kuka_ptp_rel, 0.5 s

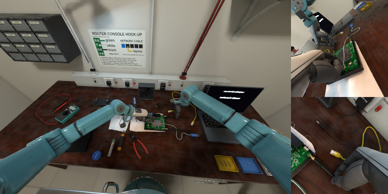R joints 60 27 -62 74 50 -80 40, 530 -187 770, -47 1 -88, 88 -2 -47, 0, tips 16 38 124, 17 53 125, 6 44 65. L joints 44 26 -57 87 67 -49 -34, 483 35 764, 4 -14 -99, -32 94 -15, 0, tips 33 -78 95, 28 -110 121, 5 -40 64. Torso joints 287. Base. Head 3 47. Camera 156 5 1342, 69 4 -73, 6 -100 0

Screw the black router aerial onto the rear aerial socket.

R: PTP_REL {A1 6.63, A2 -11.32, A3 0.68, A4 -26.90, A5 7.81, A6 -6.08, A7 -13.99}
R: SET_middle({middle_x 0.0, middle_y 0.6, middle_z -1.4})
